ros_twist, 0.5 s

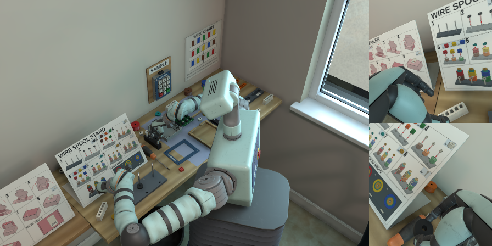R 436 -227 123, 6 30 -95, 98 -18 1, 15, tips 13 20 104, 12 56 105, 6 38 53. L 508 181 177, 5 -30 -95, -99 -17 0, 24, tips 12 -14 105, 13 -65 106, 5 -36 62. Base. Camera -47 1045 1441, 19 -72 -67, -97 -25 0

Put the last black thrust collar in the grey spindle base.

right_twist: {linear: {x: -0.039, y: 0.155, z: 0.033}, angular: {x: 0.00, y: 0.00, z: 0.71}}
right_gripper: {position: 0.000}
right_thumb: {thumb_x: 0.000, thumb_y: 0.000, thumb_z: 0.000}
right_index: {index_x: 0.000, index_y: 0.000, index_z: 0.000}
right_middle: {middle_x: 0.000, middle_y: 0.000, middle_z: 0.000}
left_twist: {linear: {x: 0.000, y: 0.000, z: 0.000}, angular: {x: 0.00, y: 0.00, z: 0.00}}
left_gripper: {position: 0.024}
left_thumb: {thumb_x: 0.000, thumb_y: 0.000, thumb_z: 0.000}
left_index: {index_x: 0.000, index_y: 0.000, index_z: 0.000}
left_middle: {middle_x: 0.000, middle_y: 0.000, middle_z: 0.000}
cmd_vel: {linear: {x: 0.000, y: 0.000}, angular: {z: 0.000}}
